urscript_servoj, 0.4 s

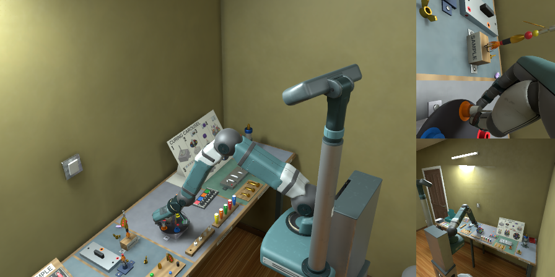R joints -14 53 101 -17 -38, 661 136 80, 28 -31 -91, 73 68 0, 3, tips 15 33 124, 16 58 126, 6 45 63. Torso joints 718. Base. Camera -366 1064 1317, 54 -67 -51, -79 -61 -4
servoj([-0.2366, 0.9185, 1.7667, -0.3018, -0.6571])
rq_move(247)
set_thumb([0.015, 0.033, 0.124])
set_index([0.016, 0.058, 0.126])
set_middle([0.006, 0.045, 0.063])
set_torso([0.718])
set_base([0.000, 0.000, 0.0000])

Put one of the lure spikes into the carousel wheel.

servoj([-0.2366, 0.8801, 1.7851, -0.2820, -0.6572])
rq_move(214)
set_thumb([0.015, 0.025, 0.124])
set_index([0.016, 0.068, 0.125])
set_middle([0.006, 0.044, 0.067])
set_base([0.000, 0.000, -0.0001])
